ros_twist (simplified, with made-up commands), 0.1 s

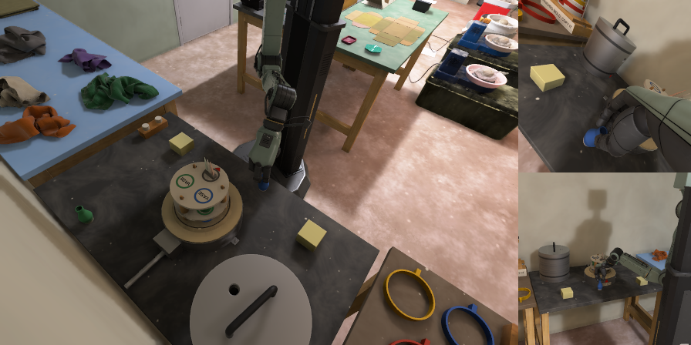R 339 414 111, 0 0 -100, 82 57 0, 14, tips 20 38 149, 31 70 150, 8 72 150, -13 50 72. Base. Camera 696 855 816, -38 -51 -78, -85 52 8

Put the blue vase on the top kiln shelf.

twist: {linear: {x: 0.065, y: 0.044, z: 0.219}, angular: {x: 0.03, y: -0.02, z: -0.06}}
gripper: {position: 0.000}
thumb: {thumb_x: 0.000, thumb_y: 0.000, thumb_z: 0.000}
index: {index_x: -0.005, index_y: -0.014, index_z: -0.003}
middle: {middle_x: 0.000, middle_y: 0.000, middle_z: 0.000}
ring: {ring_x: 0.000, ring_y: 0.013, ring_z: -0.017}
cmd_vel: {linear: {x: 0.000, y: 0.000}, angular: {z: 0.00}}
